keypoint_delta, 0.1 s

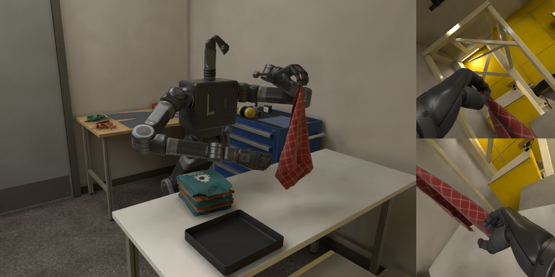R 253 452 1261, 72 22 65, 67 0 -74, 29, tips 15 25 125, 21 69 126, 4 69 125, -13 69 122, -28 72 109. L 377 150 1286, 37 57 -73, -26 82 51, 0, tips 16 -46 121, 21 -54 124, 4 -55 125, -12 -51 121, -28 -53 109. Base. Camera 1482, 0 29 96, 100 -2 0

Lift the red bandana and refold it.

R513502510509496493501496498t500500500i500499500m500500500r500500500l500499500 L500500500t502492496i499508497m500503498r500500500l500500500 B500500500
